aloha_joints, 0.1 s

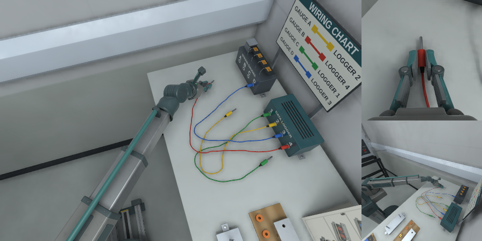R joints 43 88 152 155 153 36 34, 695 -693 31, 39 -74 -56, -89 -46 0, 13. Torso joints 600. Base. Camera 159 -438 804, 45 -10 -89, -28 -96 -4
[0.756, 1.529, 0.152, 0.155, 2.663, 0.629, 0.589, 0.13, 0.600, 0.000, 0.000, 0.000]

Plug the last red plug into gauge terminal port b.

[0.755, 1.582, 0.158, 0.160, 2.668, 0.702, 0.593, 0.00, 0.600, 0.000, 0.000, 0.000]
